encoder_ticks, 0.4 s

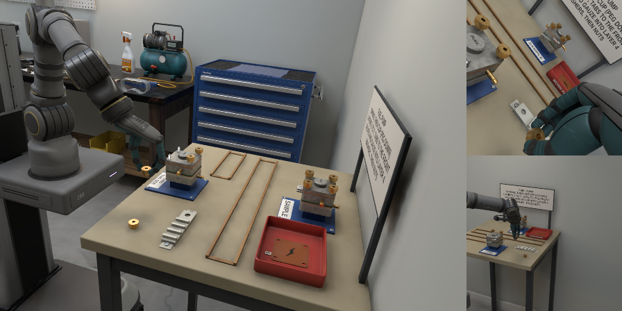R joints 14 7 -22 99 36 52 -62, 470 -179 113, 0 0 -100, 98 17 0, 13, tips 13 24 104, 18 49 105, 4 50 106. Torso joints 424. Base. Camera 788 -735 420, -22 89 -39, 96 28 9
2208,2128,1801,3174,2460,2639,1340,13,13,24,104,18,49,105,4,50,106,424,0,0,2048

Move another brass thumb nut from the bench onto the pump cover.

2125,2033,1876,3248,2410,2647,1371,0,13,36,101,17,43,103,4,46,104,424,0,0,2048
